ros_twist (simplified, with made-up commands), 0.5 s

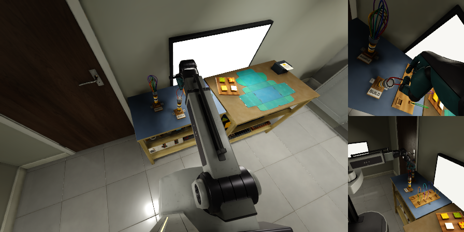R 651 77 266, -15 -6 -99, 97 17 -15, 0, tips 17 36 98, 18 62 104, 6 36 86, -9 31 78, -18 32 70. Base. Camera 19 165 893, 55 -4 -83, -8 -100 0

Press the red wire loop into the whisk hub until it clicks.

twist: {linear: {x: 0.001, y: 0.001, z: 0.008}, angular: {x: -0.01, y: -0.01, z: 0.00}}
gripper: {position: 0.003}
thumb: {thumb_x: 0.001, thumb_y: -0.004, thumb_z: 0.008}
index: {index_x: 0.000, index_y: 0.000, index_z: 0.000}
middle: {middle_x: 0.000, middle_y: 0.000, middle_z: 0.000}
ring: {ring_x: 0.000, ring_y: 0.000, ring_z: 0.000}
little: {little_x: 0.000, little_y: 0.000, little_z: 0.000}
cmd_vel: {linear: {x: 0.000, y: 0.000}, angular: {z: 0.000}}
